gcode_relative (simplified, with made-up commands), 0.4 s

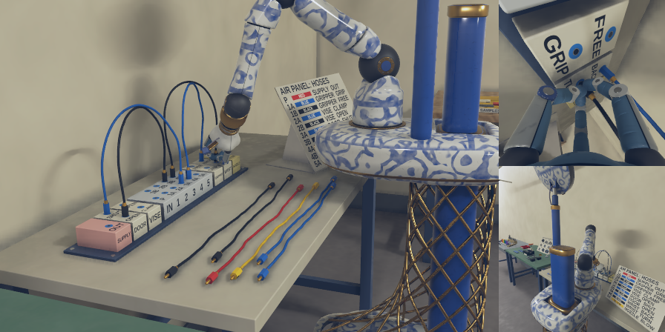R 535 35 74, 44 -50 -75, 50 -56 67, 0, tips 0 0 139, 11 4 145, -12 4 145. Base. Camera -45 1639 530, 27 -92 -27, -96 -28 -3

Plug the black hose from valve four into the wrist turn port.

G91 G1 X-0.2 Y-0.3 Z-7.5 A1.7 B1.0 C0.2 S20.4
